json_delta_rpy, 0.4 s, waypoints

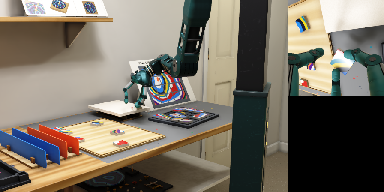R 436 -229 103, 25 27 -93, -86 -38 -34, 48, tips 0 -36 153, 23 14 153, -29 17 152. Base. Camera -233 1374 479, 35 -92 -19, -93 -36 0

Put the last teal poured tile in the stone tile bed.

{"arm": {"position": {"x": -53.2, "y": -118.7, "z": 1.3}, "rotation": {"roll": -3.5, "pitch": 1.1, "yaw": -19.7}, "grip": 0.22, "thumb": {"thumb_x": 0.0, "thumb_y": -0.4, "thumb_z": 0.0}, "index": {"index_x": -14.5, "index_y": -8.6, "index_z": -6.8}, "middle": {"middle_x": 13.8, "middle_y": -8.0, "middle_z": -5.4}}}
